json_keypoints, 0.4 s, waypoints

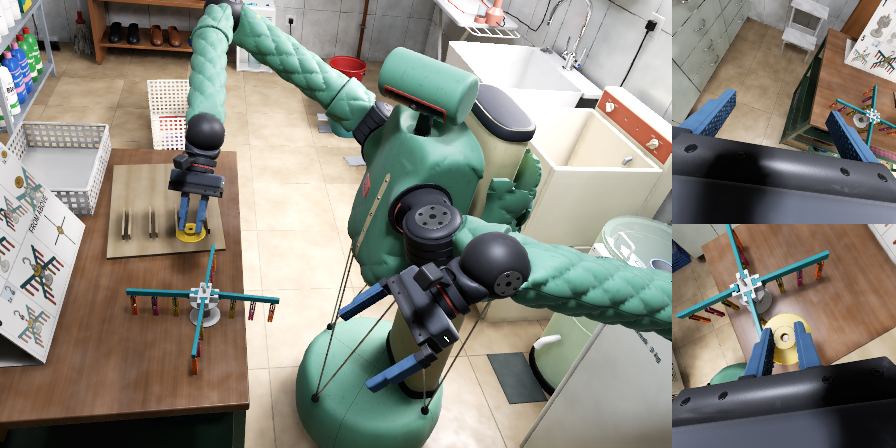R 602 135 990, 17 60 -79, 96 -27 0, 25. L 361 643 1192, 78 7 -62, 11 -99 2, 110. Base. Camera 559 1081 1770, -23 -75 -62, -97 19 13
{"right": {"points": [582.2, 63.6, 1084.2, 580.6, 141.1, 990.0, 623.9, 129.0, 990.0]}, "left": {"points": [267.4, 634.3, 1266.7, 368.2, 578.6, 1193.5, 354.2, 707.9, 1191.4]}, "base": [0.0, 0.0, 0.000]}

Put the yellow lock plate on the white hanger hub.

{"right": {"points": [565.4, 145.6, 1076.0, 575.9, 220.3, 982.2, 595.2, 214.9, 982.1]}, "left": {"points": [267.2, 634.1, 1266.9, 368.0, 578.3, 1193.8, 354.1, 707.5, 1191.6]}}
